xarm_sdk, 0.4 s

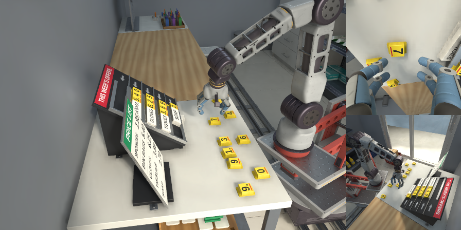R 670 -161 59, -12 -32 -94, 87 -48 6, 65, tips 18 -41 147, 18 41 147, -18 40 147, -18 -40 146. Base. Camera 1222 575 629, -38 -75 -55, -88 47 -4
arm.set_servo_cartesian([670.2, -161.4, 59.2, 176.6, 19.9, 59.8])
arm.set_gripper_position(441)
arm.move_thumb(17.9, -40.6, 146.5)
arm.move_index(18.4, 40.8, 146.9)
arm.move_middle(-18.4, 39.7, 146.7)
arm.move_ring(-18.4, -40.0, 146.4)
base.move(0.0, 0.0, 0.0)

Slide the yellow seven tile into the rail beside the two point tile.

arm.set_servo_cartesian([662.1, -153.0, 48.3, 179.6, 19.5, 60.0])
arm.set_gripper_position(439)
arm.move_thumb(17.9, -40.5, 146.5)
arm.move_index(18.4, 40.1, 146.9)
arm.move_middle(-18.4, 39.6, 146.7)
arm.move_ring(-18.4, -40.5, 146.3)
base.move(-0.1, -0.1, 0.0)
